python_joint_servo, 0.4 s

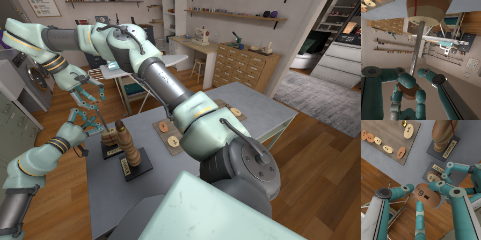R joints 112 22 -112 56 -128 137 97, 589 -280 293, -16 -29 -94, 47 82 -33, 39, tips 0 -25 146, 26 12 146, -26 13 147. L joints 55 0 -54 77 -123 34 103, 607 -241 220, 38 -91 -14, 64 37 -67, 9, tips 0 0 147, 17 -9 108, -16 -10 108. Torso joints 415. Base. Head -59 42. Camera 71 -73 596, 38 -63 -67, -85 -52 0
right.servo_j([1.961, 0.383, -1.953, 0.985, -2.235, 2.393, 1.698])
right.gripper.move(0.039)
right.move_thumb(0.000, -0.025, 0.146)
right.move_index(0.026, 0.012, 0.146)
right.move_middle(-0.026, 0.013, 0.147)
left.servo_j([0.951, -0.007, -0.940, 1.342, -2.148, 0.600, 1.806])
left.gripper.move(0.009)
left.move_thumb(0.000, 0.000, 0.147)
left.move_index(0.017, -0.009, 0.108)
left.move_middle(-0.016, -0.010, 0.108)
torso.move(0.415)
base.move(0.000, 0.000, 0.000)
head.move(-1.026, 0.735)

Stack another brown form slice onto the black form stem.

right.servo_j([1.895, 0.413, -1.908, 1.043, -2.246, 2.334, 1.789])
right.gripper.move(0.024)
right.move_index(0.020, 0.011, 0.145)
right.move_middle(-0.020, 0.011, 0.145)
left.gripper.move(0.010)
left.move_index(0.017, -0.010, 0.108)
left.move_middle(-0.016, -0.009, 0.108)
